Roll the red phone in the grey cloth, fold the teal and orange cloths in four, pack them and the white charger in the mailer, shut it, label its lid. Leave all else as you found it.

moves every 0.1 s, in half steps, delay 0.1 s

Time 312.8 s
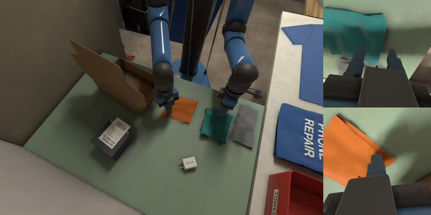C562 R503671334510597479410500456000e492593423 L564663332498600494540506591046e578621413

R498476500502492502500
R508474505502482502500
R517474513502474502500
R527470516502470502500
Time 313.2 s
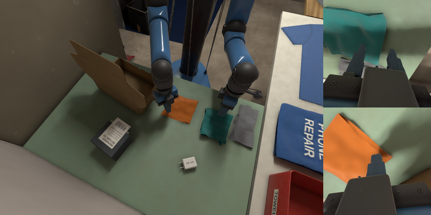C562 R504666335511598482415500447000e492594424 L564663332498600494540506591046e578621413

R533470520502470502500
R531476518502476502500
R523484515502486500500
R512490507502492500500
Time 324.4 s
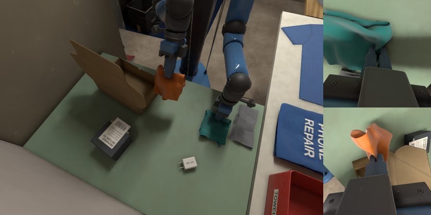C562 R502620347486592462446461426003e498606436 L562674328495599490540511591009e578621412

R449494523494522506500
R453498521494522504500
R455500521496524500500
R455500519496524496500
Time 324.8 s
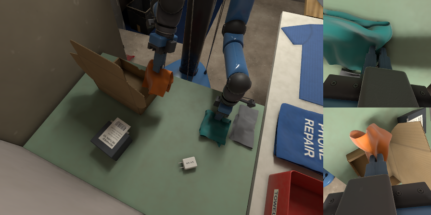C562 R490619353476589462434456439003e494610441 L562674328495599490540511591009e578621412

R457500517494524494500
R459500515494526494500
R461500515494526494500
R461502515496526494500
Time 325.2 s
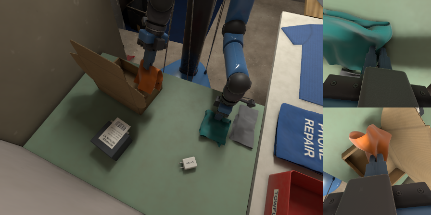C562 R480619357473589463422457455003e491612444 L562674328496599490540511591009e578621412

R461502515496524494500
R463502514494524494500
R463502514494526494500
R465502514496526494500
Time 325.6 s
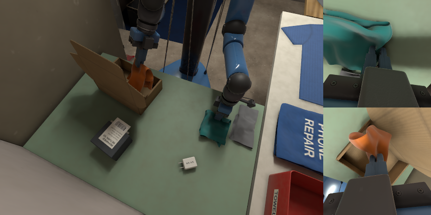C562 R472619360470589464413460473003e488614446 L562674328495599490540511591009e578621412

R467502514496524494500
R467502512494524494500
R467504512494526494500
R471502512494526494500
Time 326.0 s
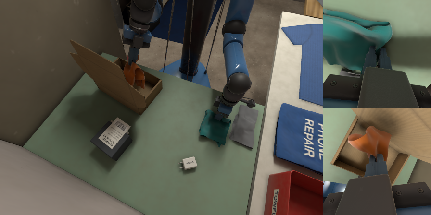C562 R465620362468589466408463489003e486614447 L562674328495599490540511591009e578621412

R473502514496526494500
R473502516496524494500
R475504516496524494500
R477504516496526494500
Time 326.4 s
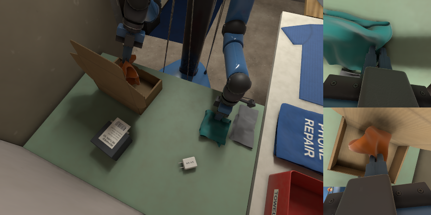C562 R458620366466589470406467511003e483615448 L562674328495599490540511591009e578621412

R479504515496526494500
R481504517496526494500
R481506517496526494500
R479506515494524496500
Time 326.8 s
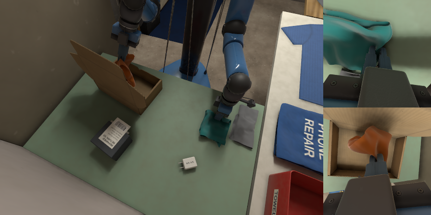C562 R455621369464589473408472528003e482616449 L562674328495599490540511591009e578621412

R477506516494524496500
R477508518496526494500
R477514518500524494500
R475520518502522494500
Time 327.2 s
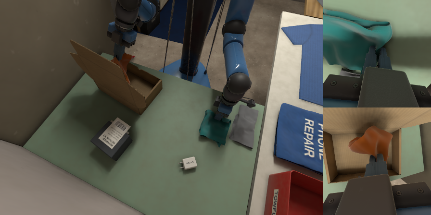C562 R449624373463590478415477547003e480617451 L562674328495599490540511591009e578621412

R473532518506522496500
R473542518510520495500
R479540513508514495500
R485528509504508496500
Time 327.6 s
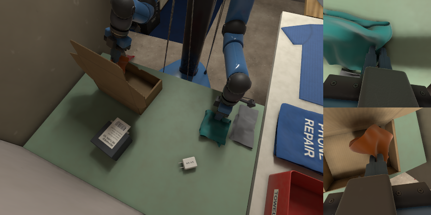C562 R444631377464592487421477557003e479617452 L562674328495599490540511591009e578621412

R492514505502504498500
R498504502
hold
hold
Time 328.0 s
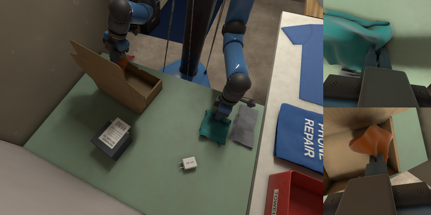C562 R442634378465593489422477559003e478617453 L562674328496599490540511591009e578621412

hold
hold
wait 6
R498506500502502500500
R494516502506502502500
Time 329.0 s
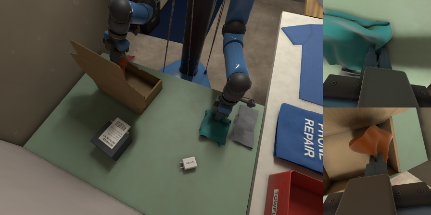C562 R442634378465593489422477559003e478617453 L562674328496599490540511591009e578621412

R488524505508502501500
R484526507508502501500
R479524511510502501500
R475520514510502501500
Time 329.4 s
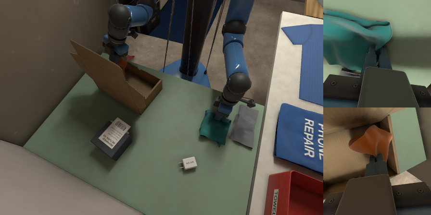C562 R439639379464593496423473558003e477617453 L562674328495599490540511591009e578621412

R475516514510504503500
R477516514510504505500
R490518507510502503500
R506520498508500501500
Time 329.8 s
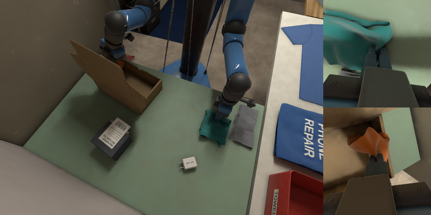C562 R434643382462592503425467558003e476617452 L562674328496599490540511591009e578621412

R519520489506500502500
R525520482506502502500
R527518480
R525514482502500502500
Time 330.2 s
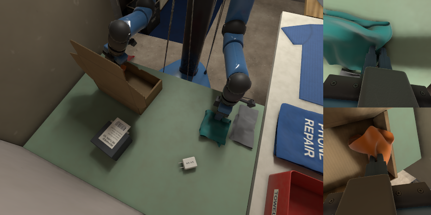C562 R438648379460591509426463556003e477615449 L562674328496599490540511591009e578621412

R525512484502500502500
R525512484502500502500
R525512482502500502500
R525512482
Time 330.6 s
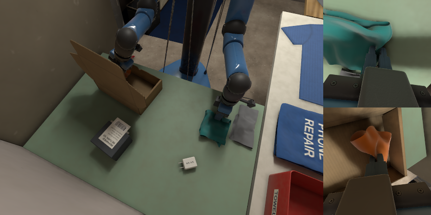C562 R444651376459591510427461555003e480614446 L562674328496599490540511591009e578621412

R527512482502500500500
R527512484502500500500
R525512484502500500500
R525514482
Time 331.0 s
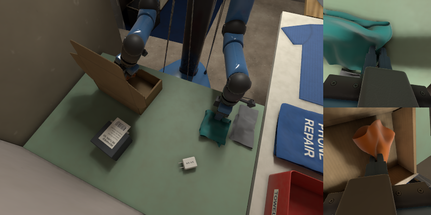C562 R449654372459590512427460555003e482612443 L562674328496599490540511591009e578621412

R525512482502500498500
R525512484
R521510487
R513506491
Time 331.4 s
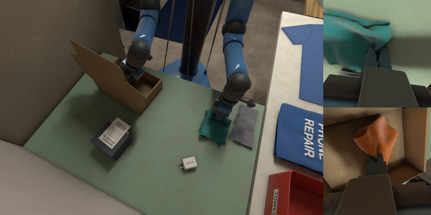C562 R455657368460591513426460554003e484609440 L562674328496599490540511591009e578621412

R508502495
hold
R500500500
hold
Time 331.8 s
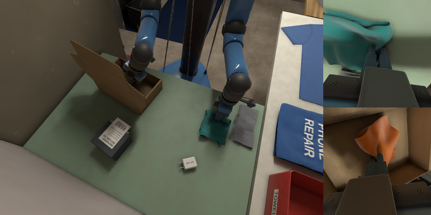C562 R456657367460591513426460554003e484609440 L562674328496599490540511591009e578621412

R500500500
R504504498
R510510493502500500500
R513516491502500498500
R515518489500500496500
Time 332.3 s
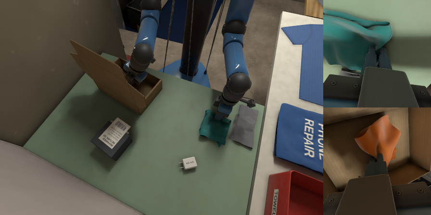C562 R457659366460591513426460554003e484608438 L562674328496599490540511591009e578621412

R517520489
R517522489500500496500
R515524489497500492500
R515524489495498490500
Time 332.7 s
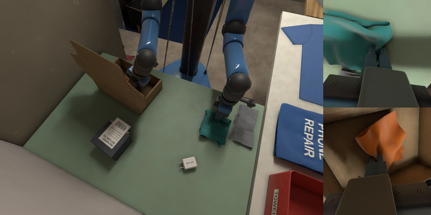C562 R460663364462592513425461554003e485607436 L562674328496599490540511591009e578621412

R515524487493498488500
R515524487493498484500
R515520489491498483500
R515516489489498483500
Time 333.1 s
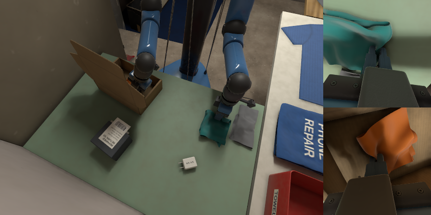C562 R464668362471595509421471554003e484606436 L562674328495599490540511591009e578621412

R515512491489500483500
R514510493489500483500
R509506491491498487500
R508504495493498490500
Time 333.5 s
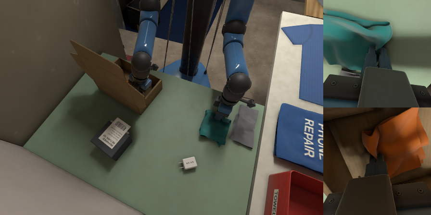C562 R467671360484599500418487556003e482609439 L562674328495599490540511591009e578621412

hold
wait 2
R500500498500500500519
hold
hold
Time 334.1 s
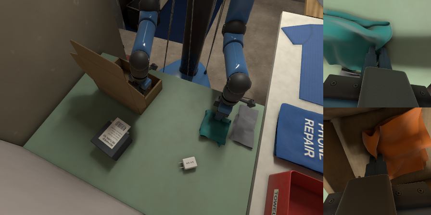C562 R468672359487599498417490555003e482609440 L562674328495599490540511591009e578621412

hold
hold
hold
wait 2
R500496500
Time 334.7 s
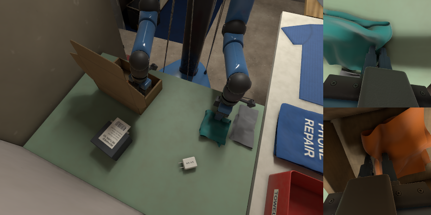C562 R468672359487599498417491555022e482609440 L562674328495599490540511591009e578621412

R500490500
R500480502
R500472502
R500464504
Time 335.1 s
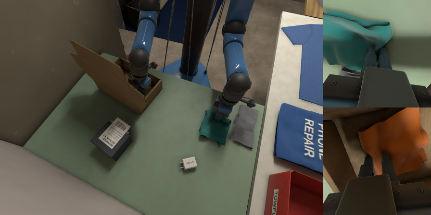C562 R468669359487599498417491555022e482609440 L562674328495599490540511591009e578621412

R497458508496500500500
R491452517494500500500
R488448527494500500500
R484444531490498501500
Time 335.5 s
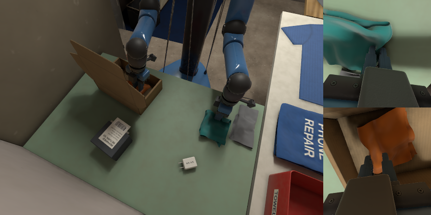C562 R466657363487599494417493556022e482613445 L562674328495599490540511591009e578621412

R480444533490498503500
R474446536490500505500
R470448536490500503500
R474458530490500503500
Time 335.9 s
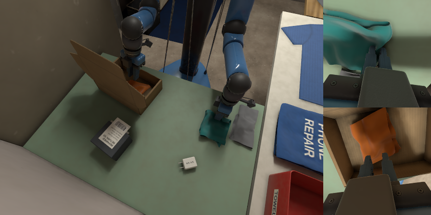C562 R461645371485598485417496555022e480617453 L562674328495599490540511591009e578621412

R481472521494500502500
R491488513
R498496502
hold
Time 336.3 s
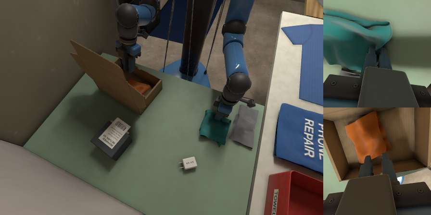C562 R458641374484597482417497555022e480619455 L562674328496599490540511591009e578621412

hold
R496496504498498500500 L500498500
R495492512496498502500 L498494498
R491490521494496502500 L498488496498500500500
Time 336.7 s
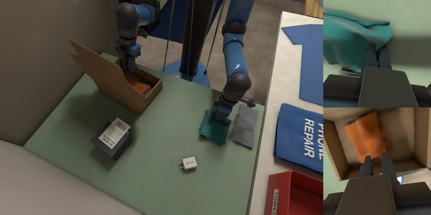C562 R458641374484597481416497555022e480619455 L562674328496599490540511591009e578621412

R490490525494496502500 L498480494496500500500
R488488527494496502500 L498476494496500502500
R486488529492496501500 L496476494
R486488531492494501500 L495474492498500502500
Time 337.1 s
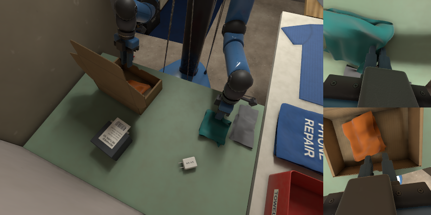C562 R455638380484595475415499552022e480622463 L561669327495599488540513591008e578620412

R486488533494494502500 L496472494498500500500
R484488533494494502500 L498470494498500500500
R484488535494494502500 L495468492498500502500
R482488539492494503500 L495464492498500502500
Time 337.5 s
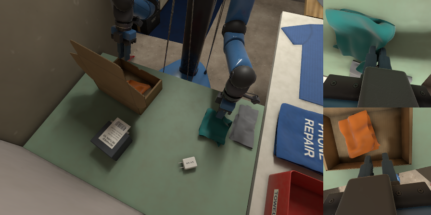C562 R452635388484594469412500548022e480624470 L560662325494599486540515590008e577620410

R481488541492492505500 L493460490496500500500
R479488543494490504500 L491458491496500500500
R479488543494490504500 L491454491
R479488543492490503500 L492454493498500502500
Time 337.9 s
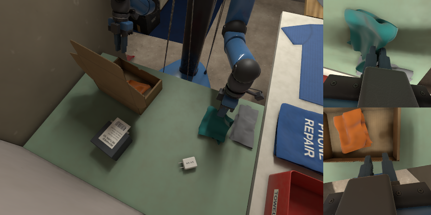C562 R447632397483591463409500542022e480626479 L558653323493598484540518590008e576618408

R479488543492490503500 L492454493496500502500
R481490541494490504500 L490456497496496502500
R482492537494490504500 L488456501496492504500
R484494533496490502500 L482458505497486508500
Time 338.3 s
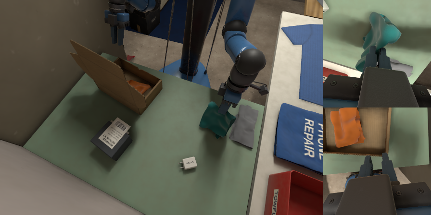C562 R443631405484589458406500535022e482627485 L556644322492598481537521590008e576617406

R484496531496490500500 L475460510497480512500
R486496529496490500500 L467462514497476512500
R486496529498490502500 L459464519497476512500
R486496527498490502500 L453464521497476512500
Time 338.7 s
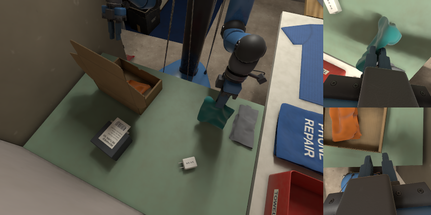C562 R440629413487587453404500527022e484628491 L549635325486596475518527595008e574618407

R488496525496492500500 L451464523497478512500
R491498519498494500500 L459472521497482510500
R495498512498496500500 L473482514498488506500
L486492507
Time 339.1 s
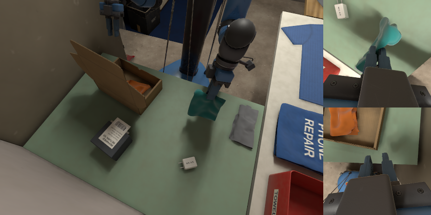C562 R437629417489587451402500522022e485628492 L541629329483594471504530595008e571618409

R500500500 L496496500500498502500
hold
hold
hold
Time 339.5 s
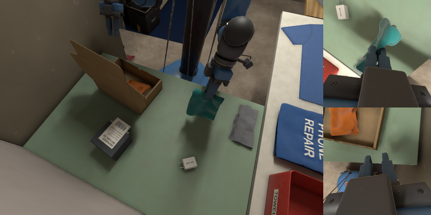C562 R437629417489586451402500522022e485628493 L540628329483594471502530595008e571618409

hold
hold
hold
hold
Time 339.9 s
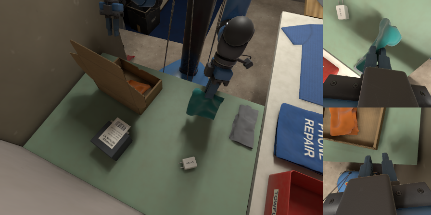C562 R437629417489586451402500522022e485628493 L540628329483594471502530595008e571618409

hold
R500500502500498500500 L484496505500498500500
L468494508498494500500
R498500502 L455490511498488502500
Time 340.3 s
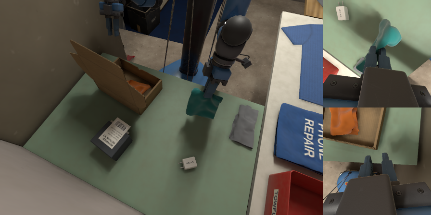C562 R437629417490586451402500521022e485628493 L537628330484594470500530595008e569618409

R496498502500498500500 L443490516500486504500
R496498502 L439490518500486504500
R496500500500498500500 L441490518500484504500
R496500500 L441490518500484504500
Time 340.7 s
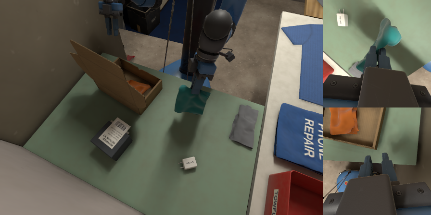C562 R437629417490586451402500520022e484628492 L524626333485593468488530594008e563617410

R496498502500498500500 L441490520500486504500
R496498502500496502500 L441492522500486504500
R496498502 L443494522500484504500
R494500504502498500500 L443494522500484504500
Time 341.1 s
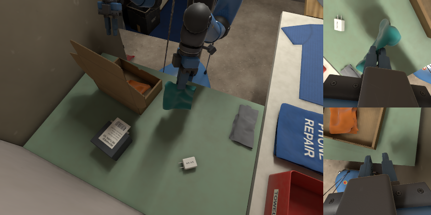C562 R436629418491586450402499518022e484628492 L511624338486593466476530592008e557616411

R494500504 L443494522500486502500
R494500502500498500500 L445496522500486502500
R494498502 L445496524500486504500
R494498502500498500500 L445496524498484504500
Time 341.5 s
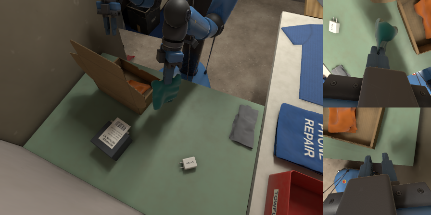C562 R434629418491587451401499516022e483628491 L498623343488593465465529589003e550613412

R494500504500498500500 L445498524498484504500
R494500504500498500500 L445498524500486504500
R494500502500496500500 L447498523500484504500
R492498503 L448500525502480504500
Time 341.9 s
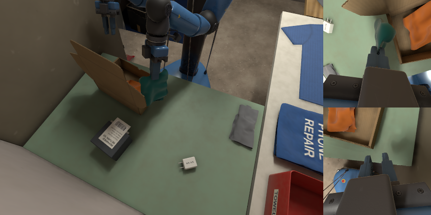C562 R433629419492587451401500515022e483628491 L488623347490592463455529585003e545612413

R492498505500498500500 L448500527502476504500
R492500505500496500500 L450500529504474502500
R492500505500494500500 L450502531504472502500
R490498505 L452504533504472504500
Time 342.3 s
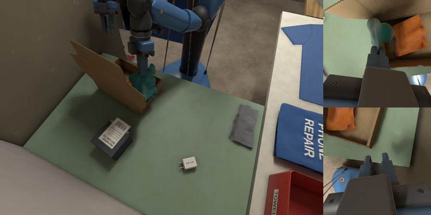C562 R431629420494587450401500511022e481628490 L475623354496593464438526574003e535607415

R488500505500496500500 L454506533504472504500
R490500505500496500500 L454506533504472504500
R490498505500496500500 L454506535504474504500
R492498505 L464504528504478502500
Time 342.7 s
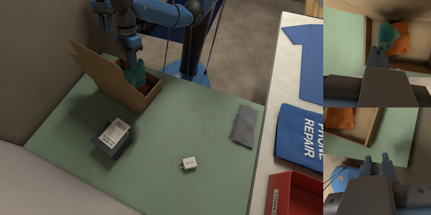C562 R429628421496587450400500508022e480628489 L465625361501594467423522560003e528602417

R494500502500498500500 L477504519504484502500
L489502509
L498500502
hold
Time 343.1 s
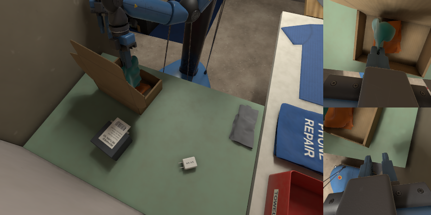C562 R428629421496587450400500507022e479628489 L461625364503595468419520555003e525600417

hold
L500498500
R500504502e498506498 L500504500e498506500
R500518500e498520498 L500518500e498520500
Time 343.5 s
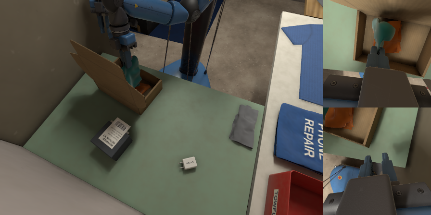C562 R428629421496587450400500507022e479628489 L461626364502595468419520555003e525600417

R500534500e500534500 L500534500500498500500e498534500
R500546500e502542502 L500546500e500542502
R500550500e504544504 L500550500e502544502
R500548500e502542502 L500546500e502544502
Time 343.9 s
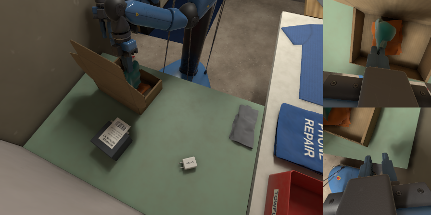C562 R428638421496587450400500507022e480637490 L461635364503595469418520554003e526609417

R500538500e498542498 L500536500e500540500
R500522502e492534495 L500522500e496532498
hold
R500500500
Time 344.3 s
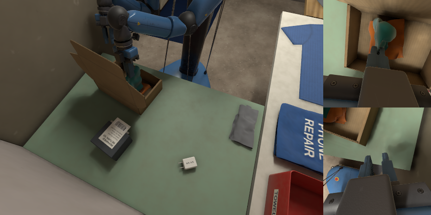C562 R428644421496587450400500507022e479643489 L461641364503595468418520554003e525615417

hold
hold
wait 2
L500500502
L496500504498498498500
